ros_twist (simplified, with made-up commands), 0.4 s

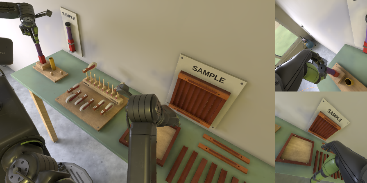R 402 -335 258, 0 0 -100, 100 0 0, 96, tips 15 -12 123, 21 106 124, 4 106 125, -13 107 122, -28 104 102. L 326 538 201, 0 -1 -100, -11 -99 1, 24, tips 15 -27 124, 23 -66 125, 5 -66 125, -10 -40 63, -21 -39 56. Base. Camera 83 -521 772, 53 49 -70, 74 -67 9

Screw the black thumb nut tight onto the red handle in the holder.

right_twist: {linear: {x: -0.001, y: 0.000, z: 0.000}, angular: {x: 0.00, y: 0.00, z: 0.00}}
right_gripper: {position: 0.096}
right_thumb: {thumb_x: 0.000, thumb_y: 0.000, thumb_z: 0.000}
right_index: {index_x: 0.000, index_y: 0.000, index_z: 0.000}
right_middle: {middle_x: 0.000, middle_y: 0.000, middle_z: 0.000}
right_ring: {ring_x: 0.000, ring_y: 0.000, ring_z: 0.000}
right_little: {little_x: 0.000, little_y: 0.000, little_z: 0.000}
left_twist: {linear: {x: -0.001, y: -0.004, z: 0.001}, angular: {x: 0.00, y: 0.00, z: -1.07}}
left_gripper: {position: 0.008}
left_thumb: {thumb_x: -0.002, thumb_y: 0.003, thumb_z: -0.001}
left_index: {index_x: 0.000, index_y: 0.000, index_z: 0.000}
left_middle: {middle_x: 0.000, middle_y: 0.000, middle_z: 0.000}
left_ring: {ring_x: 0.000, ring_y: -0.001, ring_z: -0.008}
left_little: {little_x: -0.001, little_y: -0.001, little_z: -0.006}
cmd_vel: {linear: {x: 0.000, y: 0.000}, angular: {z: 0.000}}
